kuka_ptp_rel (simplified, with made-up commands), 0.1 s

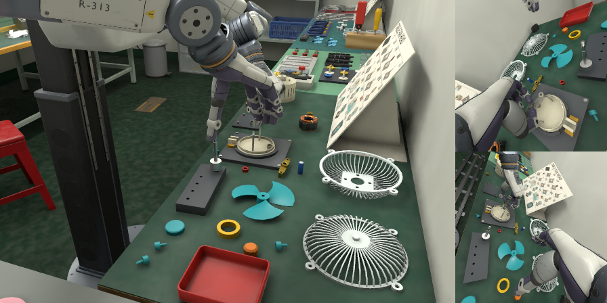R joints 108 75 -118 118 105 -44 -27, 458 -259 193, 0 -1 -100, 49 87 -1, 96, tips 15 -12 123, 21 106 124, 4 106 125, -13 107 122, -28 104 102. L joints 52 33 -79 122 30 -72 51, 435 5 86, 0 -1 -100, -81 58 0, 4, tips 18 -33 107, 19 -59 108, 6 -45 63, -10 -43 56, -22 -42 51. Torso joints 730. Base. Camera 628 -820 459, -28 83 -48, 95 32 0

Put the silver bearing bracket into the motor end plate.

R: PTP_REL {A1 -0.02, A2 0.03, A3 0.00, A4 -0.02, A5 0.04, A6 0.00, A7 -0.07}
L: PTP_REL {A1 -0.17, A2 -0.27, A3 -0.12, A4 -0.04, A5 -0.36, A6 -0.22, A7 0.25}
L: GRIP(0.6)
